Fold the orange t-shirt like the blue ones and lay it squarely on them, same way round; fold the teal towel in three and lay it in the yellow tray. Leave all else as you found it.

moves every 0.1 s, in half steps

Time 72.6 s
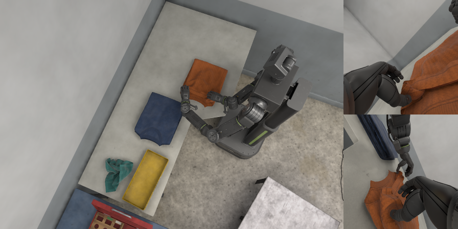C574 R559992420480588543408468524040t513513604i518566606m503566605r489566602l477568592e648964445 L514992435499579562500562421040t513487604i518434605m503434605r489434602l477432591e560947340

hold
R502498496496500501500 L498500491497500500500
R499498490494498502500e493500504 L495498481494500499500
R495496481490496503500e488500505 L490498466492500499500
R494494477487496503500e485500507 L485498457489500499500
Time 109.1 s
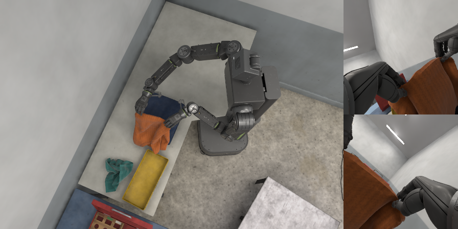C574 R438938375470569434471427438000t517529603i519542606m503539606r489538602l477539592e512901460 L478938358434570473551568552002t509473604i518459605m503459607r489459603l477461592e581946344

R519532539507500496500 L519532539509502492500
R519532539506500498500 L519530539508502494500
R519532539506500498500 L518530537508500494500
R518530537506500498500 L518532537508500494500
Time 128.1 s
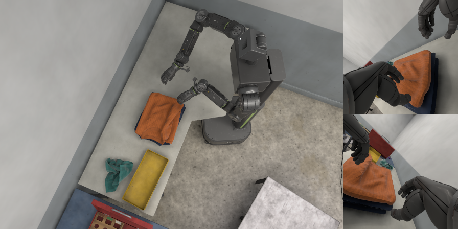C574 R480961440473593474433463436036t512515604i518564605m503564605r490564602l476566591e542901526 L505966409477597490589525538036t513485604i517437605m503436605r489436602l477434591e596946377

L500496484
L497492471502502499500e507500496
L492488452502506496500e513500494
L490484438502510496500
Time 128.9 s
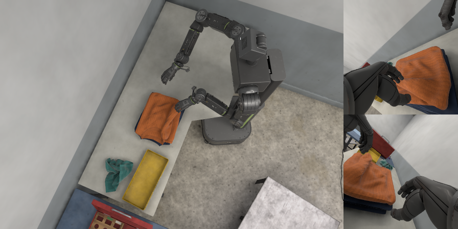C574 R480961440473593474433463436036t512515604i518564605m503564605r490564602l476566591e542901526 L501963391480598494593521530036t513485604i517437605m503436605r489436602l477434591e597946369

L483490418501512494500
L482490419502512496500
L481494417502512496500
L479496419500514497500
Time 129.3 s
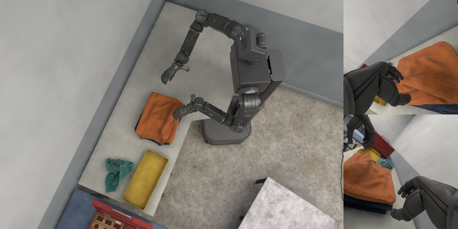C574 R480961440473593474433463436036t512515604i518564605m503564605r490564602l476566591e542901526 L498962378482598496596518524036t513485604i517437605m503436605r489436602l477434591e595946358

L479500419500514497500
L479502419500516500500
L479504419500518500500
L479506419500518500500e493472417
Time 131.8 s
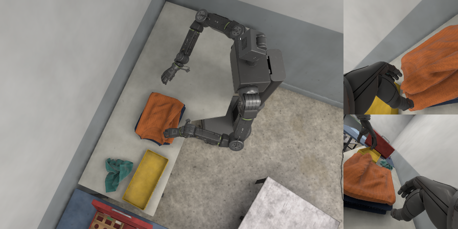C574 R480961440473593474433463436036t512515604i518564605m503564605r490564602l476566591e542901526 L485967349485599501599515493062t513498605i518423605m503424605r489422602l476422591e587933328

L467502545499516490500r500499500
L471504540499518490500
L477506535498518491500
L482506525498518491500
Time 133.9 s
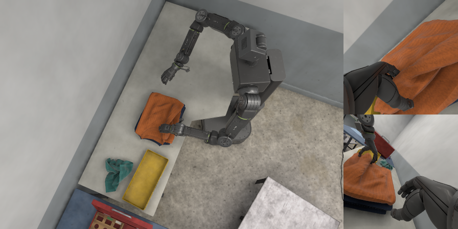C574 R480961440473593474433463436036t512515604i518564605m503564605r490564602l476566591e542901526 L478983359500600501595500470058t513496605i518426605m503425605r489425602l477424591e572932333

Lt500496500i500506500m500505500r500505500l500506500
Lt500496500i500506500m500505500r500505500l500505500
Lt500496500i500505500m500505500r500505500l500505500
Lt500496500i500505500m500505500r500505500l500505500
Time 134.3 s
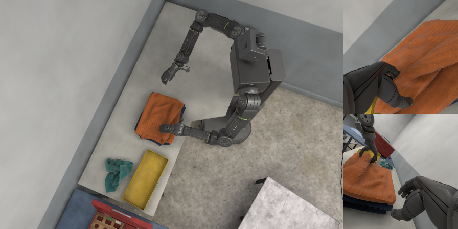C574 R480961440473593474433463436036t512515604i518564605m503564605r490564602l476566591e542901526 L478983359500600501595500470046t513492605i517433605m503432605r489431602l477431592e572932333

Lt500496500i500505500m500505500r500505500l500505500
Lt500496500i500505500m500505500r500505500l500505500
Lt500496500i500505500m500505500r500505500l500505500
Lt500496500i500505500m500505500r500505500l500505500
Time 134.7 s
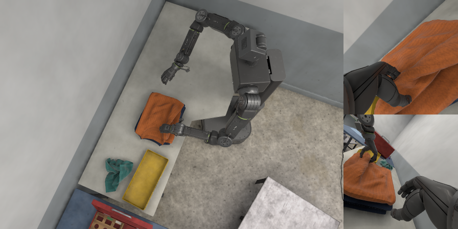C574 R480961440473593474433463436036t512515604i518564605m503564605r490564602l476566591e542901526 L478983359500600501595500470037t513488605i517439605m503437605r489436602l477437592e572932333

Lt500495500i500505500m500505500r500505500l500505500
Lt500495500i500505500m500506500r500505500l500505500
Lt500495500i500505500m500506500r500506500l500505500
Lt500495500i500505500m500506500r500506500l500505500
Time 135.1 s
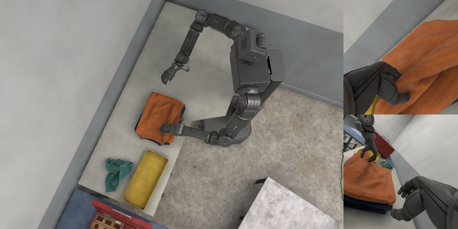C574 R480961440473593474433463436036t512515604i518564605m503564605r490564602l476566591e542901526 L478983359500600501595500470025t513482605i517445605m503444606r489443602l477443592e572932333

Lt500495500i500505500m500506500r500506500l500505500
Lt500495500i500505500m500506500r500506500l500505500
Lt500495500i500505500m500506500r500506500l500505500
Lt500495500i500505500m500506500r500506500l500505500
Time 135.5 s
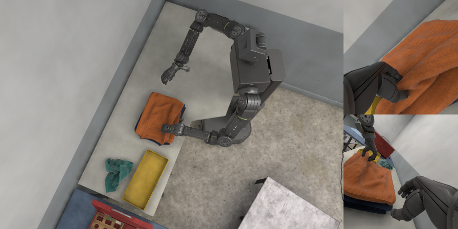C574 R480961440473593474433463436036t512515604i518564605m503564605r490564602l476566591e542901526 L478983359500600501595500470012t513476605i517451605m503452606r489451602l477450592e572932333

Lt500494500i500505500m500506500r500506500l500505500
Lt500494500i500505500m500506500r500506500l500505500
Lt500494500i500506500m500506500r500506500l500505500
Lt500494500i500506499m500506499r500506499l500505500
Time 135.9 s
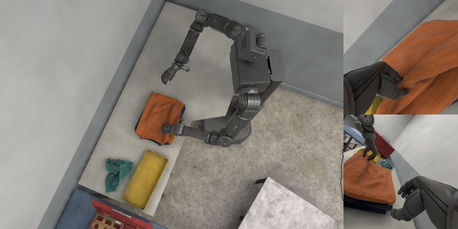C574 R480961440473593474433463436036t512515604i518564605m503564605r490564602l476566591e542901526 L478983359500600501595500470003t513472605i518456606m503458607r489458603l476456592e572932333

Lt500492499i500507498l500505500
Lt500494498i500504499m500503498
Lt502478492i499511495m501508496
Lt504464481i497519490m502512493
Lt506456472i496524486m502515491
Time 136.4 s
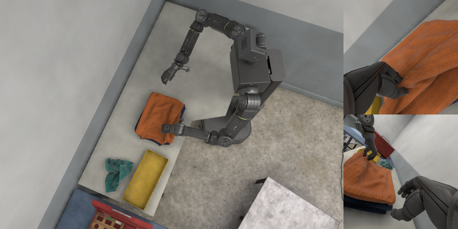C574 R480961440473593474433463436036t512515604i518564605m503564605r490564602l476566591e542901526 L478983359500600501595500470000t513471605i519458605m502459606r489460602l476460592e572932333

hold
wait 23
L504498499500500503500
L506498498501500507500
L511498494503500513500
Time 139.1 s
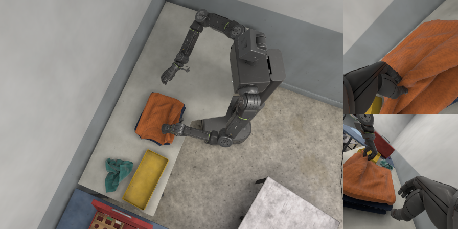C574 R480961440473593474433463436036t512515604i518564605m503564605r490564602l476566591e542901526 L478983359499600501595501470000t513470605i518458606m503459606r489460602l476460592e573933333

L513498494504500517500
L518500493505500519500
L518500493507500520500
L518500493507500520500
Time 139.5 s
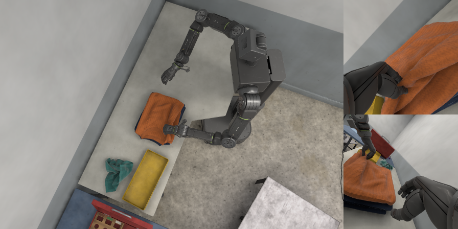C574 R480961440473593474433463436036t512515604i518564605m503564605r490564602l476566591e542901526 L480983358489599503595511470000t513470605i518458606m503459606r489460602l476460592e579934331

L519500492507500520500
L519500492505500522500
L519500492506500523500
L518500493506502523500
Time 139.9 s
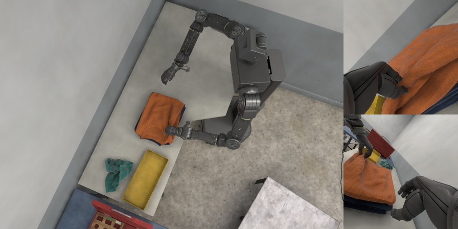C574 R480961440473593474433463436036t512515604i518564605m503564605r490564602l476566591e542901526 L482983357477597507593524470000t513470605i518457606m503459606r489460602l476460592e585934330

L519502495508500522500
L519504495508500522500
L519506495508500522500
L518506493508500522500t506458473
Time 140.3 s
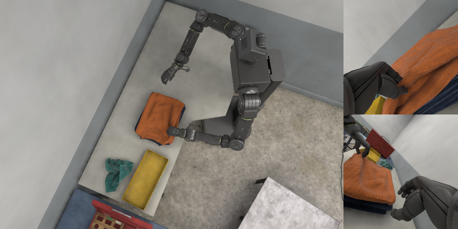C574 R480961440473593474433463436036t512515604i518564605m503564605r490564602l476566591e542901526 L485983356465593511589536471000t513470605i518457606m503459606r489460602l476460592e591934328

L519508492507500520500
L518508493507500520500
L519510495505500519500
L515508496504500517500
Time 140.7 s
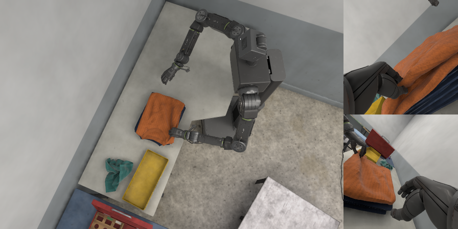C574 R480961440473593474433463436036t512515604i518564605m503564605r490564602l476566591e542901526 L487985355455588514584547473000t513470605i518457606m503459606r489460602l476460592e594932325

L512506495503500513500
L509502498502500509500
hold
L503500500501500502500
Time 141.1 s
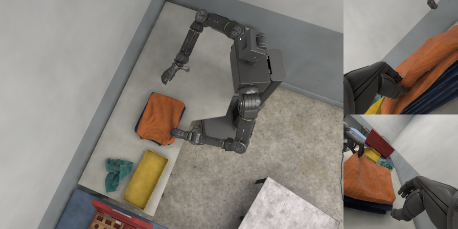C574 R480961440473593474433463436036t512515604i518564605m503564605r490564602l476566591e542901526 L488985354450585515581553474000t513470605i518457606m503459606r489460602l476460592e594931323

hold
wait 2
L503498500
Lt506460476i497524487m501514492r501501500
Lt503474488i498511495m500503497r500493501l498492501
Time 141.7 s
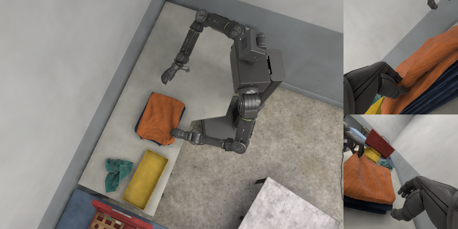C574 R480961440473593474433463436036t512515604i518564605m503564605r490564602l476566591e542901526 L488985354449585516581553474000t513470605i518457606m504458607r489459603l476460592e594930323

L500498500t500501499i500488501m499483501r499483501l498482502
L498496501t500518500i500479500m500478499r499476499l500477500
Lt500521500i502479500r500482499
L500496503i501484498m501487498r501490499
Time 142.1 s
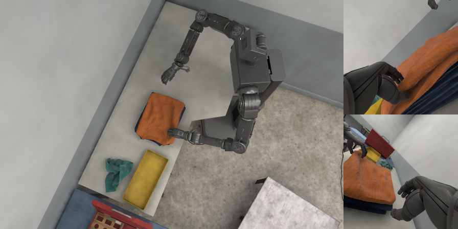C574 R480961440473593474433463436036t512515604i518564605m503564605r490564602l476566591e542901526 L488985354450585516581553474028t513481605i517440606m503439606r488438603l475439593e594930323

L500496503t500507499i500494499m500495499r501496499l501494499
L500496503t500501500
L498496501
L498496501
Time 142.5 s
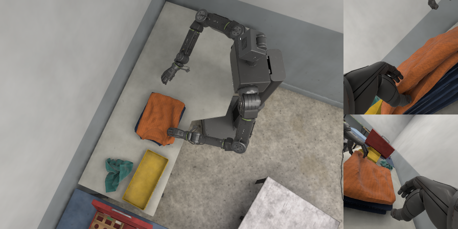C574 R480961440473593474433463436036t512515604i518564605m503564605r490564602l476566591e542901526 L487985355449585516581553474040t513487605i517434605m503434605r489434602l476433592e594931323

L498496501
hold
L500496503
L500496503
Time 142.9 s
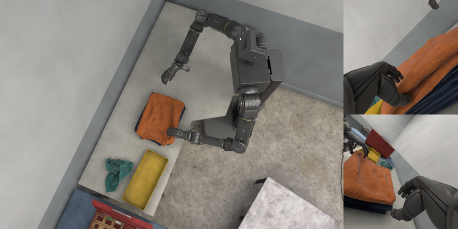C574 R480961440473593474433463436036t512515604i518564605m503564605r490564602l476566591e542901526 L487984355449585516581553474040t513487605i517434605m503434605r489434602l476433592e594931323

hold
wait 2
L509496498502500499500
L516492494
L528488490500500497500
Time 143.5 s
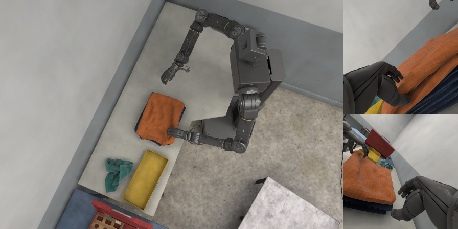C574 R480961440473593474433463436036t512515604i518564605m503564605r490564602l476566591e542901526 L488984355450585516581553474040t513487605i517434605m503434605r489434602l476433592e594931323

L535484486499500496500
L541480484
L541476484498498494500
L538474484498496491500
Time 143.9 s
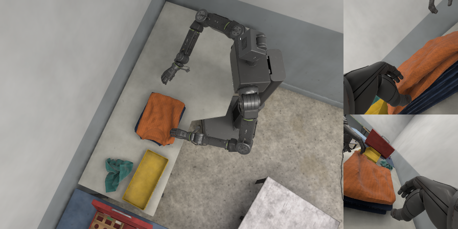C574 R480961440473593474433463436036t512515604i518564605m503564605r490564602l476566591e542901526 L493981352452586516582551474040t513487605i517434605m503434605r489434602l476433592e601929321

L534472482498494488500
L530468477497494487500
L527466473497492487500
L523462468497492487500
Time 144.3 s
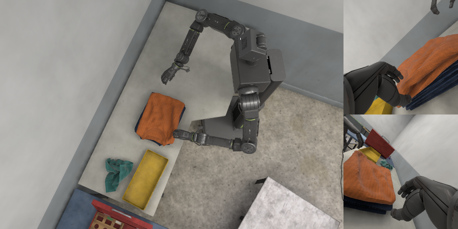C574 R480961440473593474433463436036t512515604i518564605m503564605r490564602l476566591e542901526 L499976349458590513586544476040t513487605i517434605m503434605r489434602l476433592e608929322

L520460465497492487500e523496502
L515458464495492488500e516494497
L510460465495492488500e509492492
L506464469497494490500e503490487
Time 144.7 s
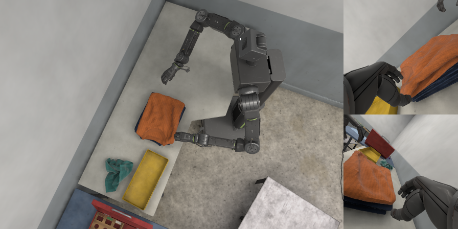C574 R480961440473593474433463436036t512515604i518564605m503564605r490564602l476566591e542901526 L501970343463593509590538479040t513487605i517434605m503434605r489434602l476433592e611928322

L504470476
L503480485499498496500
L502490493499498498500
hold
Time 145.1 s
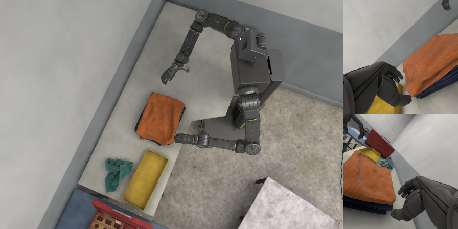C574 R480961440473593474433463436036t512515604i518564605m503564605r490564602l476566591e542901526 L502966340467594508592534481040t513487605i517434605m503434605r489434602l476433592e611927320

hold
hold
hold
B502506495
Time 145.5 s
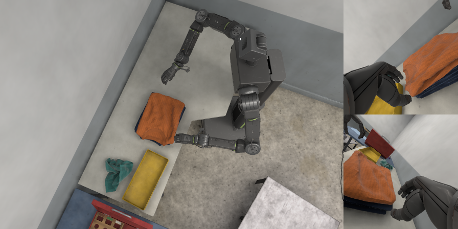C574 R480961440473593474433463436036t512515604i518564605m503564605r490564602l476566591e542901526 L502966340467594507592534481040t513487605i517434605m503434605r489434602l476433592e611927321

B505517485
B509530474
B513540465
B516549458
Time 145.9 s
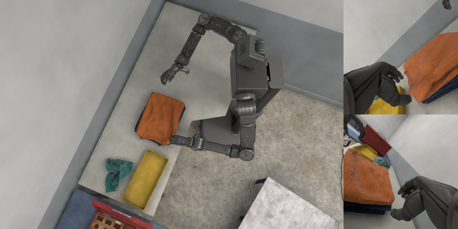C574 R478961437471593476428463442036t512515604i518564605m503564605r490564602l476566591e546901519 L492966336467594510590534474040t513487605i517434605m503434605r489434602l476433592e601927310

B519556452
B520560449
B521560447
B521559448
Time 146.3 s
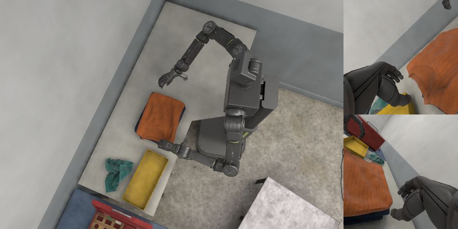C574 R474961432468593481421463452036t512515604i518564605m503564605r490564602l476566591e553901503 L475966330469594514586534462040t513487605i517434605m503434605r489434602l476433592e577927288

B519555452
B516548458
B513539465
B510529474
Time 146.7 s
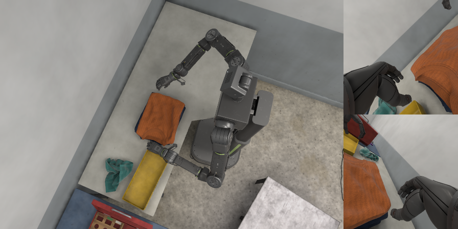C574 R470961428466593485415463463036t512515604i518564605m503564605r490564602l476566591e558901489 L456967326471594519580534451040t513487605i517434605m503434605r489434602l476433592e555927273

B505518485
B503508495
B504507500
B510514500
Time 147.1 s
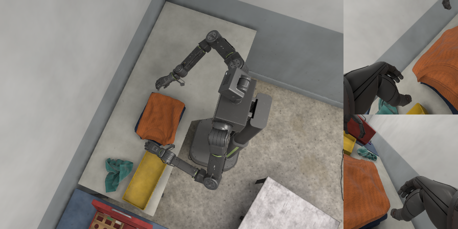C574 R469961427465593485414462465036t512515604i518564605m503564605r490564602l476566591e558901485 L453966326471594519579534450040t513487605i517434605m503434605r489434602l476433592e549927269

B517525499
B523535499
B528543500
L496504493 B532549499
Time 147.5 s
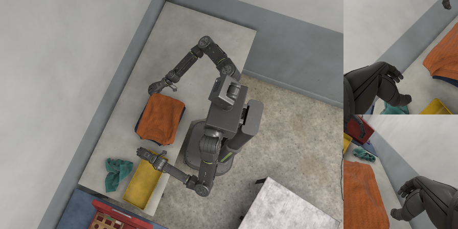C574 R454961415466593486414463465036t512515604i518564605m503564605r490564602l476566591e545901475 L438966314471594519579534449040t513487605i517434605m503434605r489434602l476433592e536927259

B535553499
B537556498
B538557499
B538557499
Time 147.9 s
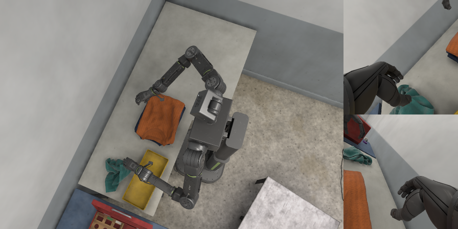C574 R432961398466593486414463465036t512515604i518564605m503564605r490564602l476566591e524901458 L417966297471594519579534449040t513487605i517434605m503434605r489434602l476433592e514927242

B537556499
B535553498
B532548499
B527542499
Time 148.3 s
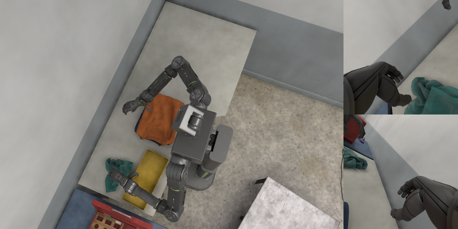C574 R412961382466593486414463465036t512515604i518564605m503564605r490564602l476566591e504901442 L396967281472594519579534449040t513487605i517434605m503434605r489434602l476433592e493927225

B522534499
B517525499
B511516500
hold
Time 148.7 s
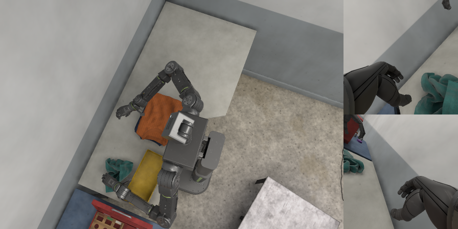C574 R404961375466593486414463465036t512515604i518564605m503564605r490564602l476566591e494901433 L387967274472594519579534449040t513487605i517434605m503434605r489434602l476433592e483927217

hold
hold
hold
hold
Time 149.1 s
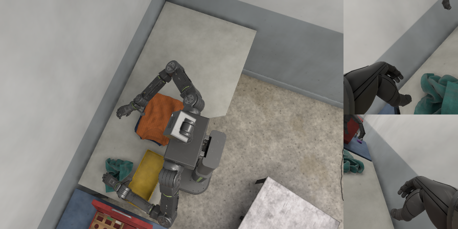C574 R404961376465593486414462465036t512515604i518564605m503564605r490564602l476566591e493901433 L388966275471594519579534449040t513487605i517434605m503434605r489434602l476433592e482927217

hold
L499504496500494497500t500498500r500503500l500502500
L499504493499486496500t500490499i500504500m500502500
L500508487499476493500t500497500i500502500r500502500
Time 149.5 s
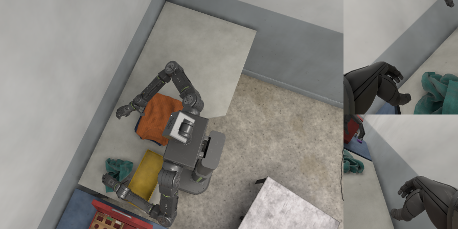C574 R404961375465593486414463465036t512515604i518564605m503564605r490564602l476566591e493901433 L387967274472594518581533452034t513482604i517436605m503435605r489436602l476434592e483928218

L497512484499468490500t500493499i500504500m500502500
L495518481500462487500t500503500i500501500m500502500
L493520480498460486500
L492520478498458486500
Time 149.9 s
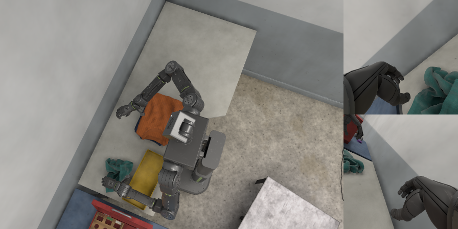C574 R404961376465593486414463465036t512515604i518564605m503564605r490564602l476566591e493901433 L386970270476596512591527470033t513483604i517438605m503437605r489436602l476435592e486935227

L492520478498458486500
L491520476498456486500
L491520476498456486500
L491520476497456484500
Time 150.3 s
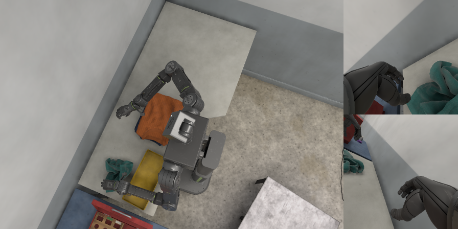C574 R404961376465593486414463465036t512515604i518564605m503564605r490564602l476566591e493901433 L385973267481598508598520490034t513484604i517438605m503438605r489436602l476435592e487941238

L491520476497458484500
L492520478498458486500
L491520476498458486500
L491520476498456486500e472510541
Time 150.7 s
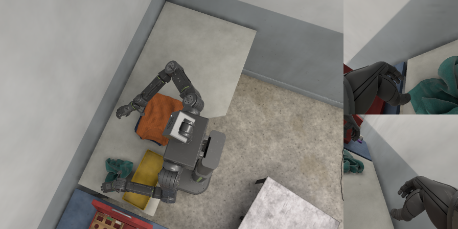C574 R404961376465593486414463465036t512515604i518564605m503564605r490564602l476566591e493901433 L383977263489599503598510517034t513484604i517438605m503438605r489436602l476435592e484944248

L491520476498458486500e466504525
L492518478498458486500e464502519
L492518478498462486500e465498514
L495514481498466488500e467498507
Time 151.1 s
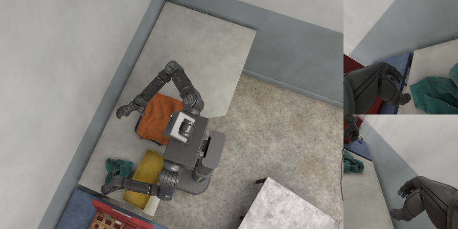C574 R404961376465593486414463465036t512515604i518564605m503564605r490564602l476566591e493901433 L382980259497600501592502539034t513484604i517438605m503438605r489436602l476435592e479945252

L494510484498474491500e472496500
hold
L501502494
hold
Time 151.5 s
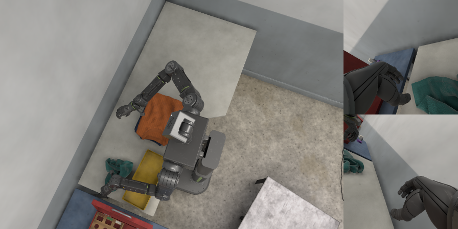C574 R404961376465593486414463465036t512515604i518564605m503564605r490564602l476566591e493901433 L381982257500600500588500547034t513484604i517438605m503438605r489436602l476435592e476944252

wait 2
L496504498
L491512495
L482520491500498500500
L478528489
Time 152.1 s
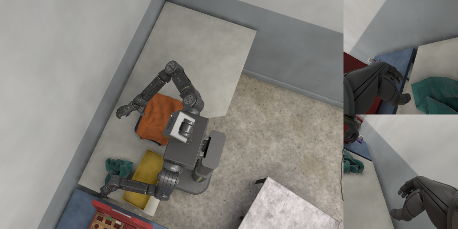C574 R404961376465593486414463465036t512515604i518564605m503564605r490564602l476566591e493901433 L380983257500600500588500547034t513484604i517438605m503438605r489436602l476435592e475944252

L478534489
L480538491
L482540491
L486540493
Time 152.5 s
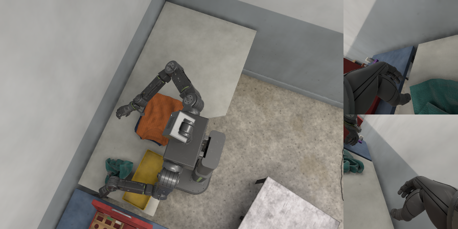C574 R404961376465593486414463465036t512515604i518564605m503564605r490564602l476566591e493901433 L376989255500600500588500548034t513484604i517438605m503438605r489436602l476435592e471943253

L493542495
L499542498
L502544499
L503542500
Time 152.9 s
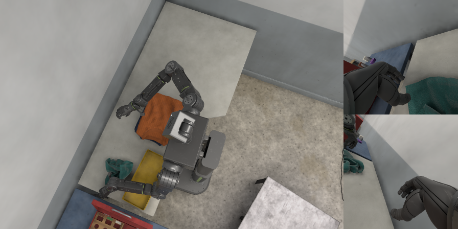C574 R404961376465593486414463465036t512515604i518564605m503564605r490564602l476566591e493901433 L375997255500600500588500548034t513484604i517437605m503438605r489436602l476435592e470943254

L503536500
L503528500
L502516499
L502508499
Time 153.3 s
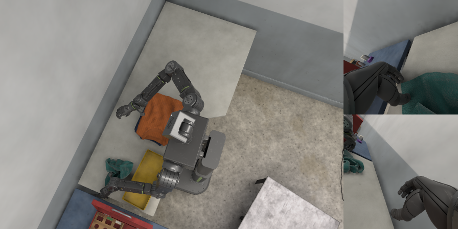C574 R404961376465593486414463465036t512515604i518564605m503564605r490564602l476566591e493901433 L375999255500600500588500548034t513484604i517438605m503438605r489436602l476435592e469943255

hold
hold
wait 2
L503502500
L503504500
